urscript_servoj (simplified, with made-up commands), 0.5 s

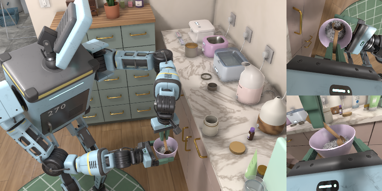R joints 56 -10 -41 73 -120 28 -49, 556 218 858, 43 89 -14, 90 -43 0, 100. L joints 121 38 -96 89 -83 93 25, 539 222 929, -10 4 -99, -44 -90 1, 11. Torso joints 401. Camera 1103 -377 1792, -60 53 -60, 69 72 -6
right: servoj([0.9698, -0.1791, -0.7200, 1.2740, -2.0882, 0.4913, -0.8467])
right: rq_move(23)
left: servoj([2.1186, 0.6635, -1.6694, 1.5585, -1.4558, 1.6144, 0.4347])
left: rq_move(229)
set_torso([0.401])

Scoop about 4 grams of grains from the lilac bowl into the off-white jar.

right: servoj([0.9675, -0.1799, -0.7232, 1.2794, -2.0898, 0.4909, -0.8475])
right: rq_move(36)
left: servoj([2.0876, 0.9032, -1.6318, 1.9118, -1.6518, 1.3602, 0.5625])
left: rq_move(237)
